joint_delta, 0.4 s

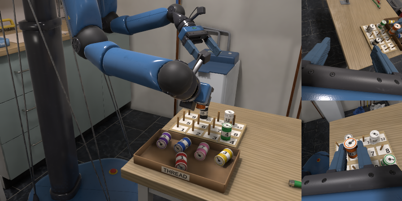R joints 40 9 82 57 -104 85, 474 -310 909, 34 77 -54, 90 -43 -4, 27. L joints -21 -3 109 30 -56 147, 510 -45 977, 54 -64 -54, -75 -66 3, 94. Torso joints 746. Base. Camera 398 -1051 1226, -9 91 -40, 100 9 0

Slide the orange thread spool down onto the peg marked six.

R500501421564512420473
